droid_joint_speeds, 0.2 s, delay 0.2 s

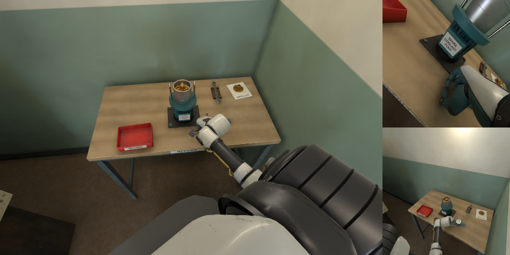R joints -5 22 93 9 -52 21, 422 -385 -4, 0 0 -100, 97 -26 0, 1, tips 20 34 106, 20 56 108, 6 45 63, -10 43 56, -22 42 51. Torso joints 418. Base. Head -36 54. Camera 52 -48 732, 48 -35 -81, -59 -81 0

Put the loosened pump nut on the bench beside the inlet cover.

[0.00, 0.00, 0.02, 0.00, -0.01, 0.00, 0.88, -0.005, -0.029, 0.000, -0.001, 0.031, 0.000, 0.000, 0.001, 0.014, 0.001, -0.001, 0.008, -0.001, -0.003, 0.010, 0.000, 0.000, 0.000, 0.00, 0.00, 0.00]
